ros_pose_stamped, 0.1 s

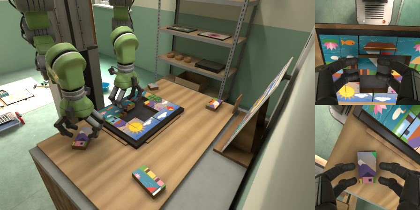R 396 -285 889, 0 0 -100, 83 56 0, 48, tips 18 -32 131, 18 32 130, -18 32 130, -18 -32 130. L 390 -76 903, 0 0 -100, 0 100 0, 38, tips 18 27 130, 18 -27 130, -18 -26 130, -18 26 130. Base. Camera 858 -512 1323, -49 68 -55, 79 61 5
right_pose: {position: {x: 0.3960, y: -0.2855, z: 0.8888}, orientation: {x: -0.468, y: -0.884, z: -0.002, w: 0.001}}
right_gripper: {position: 0.0479}
right_thumb: {thumb_x: 0.0184, thumb_y: -0.0321, thumb_z: 0.1306}
right_index: {index_x: 0.0184, index_y: 0.0318, index_z: 0.1303}
right_middle: {middle_x: -0.0184, middle_y: 0.0318, middle_z: 0.1303}
right_ring: {ring_x: -0.0184, ring_y: -0.0320, ring_z: 0.1303}
left_pose: {position: {x: 0.3899, y: -0.0759, z: 0.9029}, orientation: {x: -0.001, y: -1.000, z: 0.000, w: 0.001}}
left_gripper: {position: 0.0377}
left_thumb: {thumb_x: 0.0184, thumb_y: 0.0269, thumb_z: 0.1304}
left_index: {index_x: 0.0184, index_y: -0.0267, index_z: 0.1300}
left_middle: {middle_x: -0.0184, middle_y: -0.0265, middle_z: 0.1301}
left_ring: {ring_x: -0.0184, ring_y: 0.0265, ring_z: 0.1304}
base: {forward: 0.0000, left: 0.0000, turn_left: 0.000}

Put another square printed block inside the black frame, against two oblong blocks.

right_pose: {position: {x: 0.3959, y: -0.2853, z: 0.8880}, orientation: {x: -0.468, y: -0.884, z: -0.002, w: 0.001}}
right_gripper: {position: 0.0481}
right_thumb: {thumb_x: 0.0184, thumb_y: -0.0322, thumb_z: 0.1306}
right_index: {index_x: 0.0184, index_y: 0.0315, index_z: 0.1303}
right_middle: {middle_x: -0.0184, middle_y: 0.0315, middle_z: 0.1303}
right_ring: {ring_x: -0.0184, ring_y: -0.0318, ring_z: 0.1302}
left_pose: {position: {x: 0.3899, y: -0.0759, z: 0.9030}, orientation: {x: -0.003, y: -1.000, z: 0.000, w: 0.001}}
left_gripper: {position: 0.0230}
left_thumb: {thumb_x: 0.0184, thumb_y: 0.0220, thumb_z: 0.1284}
left_index: {index_x: 0.0184, index_y: -0.0193, index_z: 0.1271}
left_middle: {middle_x: -0.0184, middle_y: -0.0191, middle_z: 0.1276}
left_ring: {ring_x: -0.0184, ring_y: 0.0190, ring_z: 0.1278}
base: {forward: 0.0001, left: 0.0000, turn_left: 0.000}
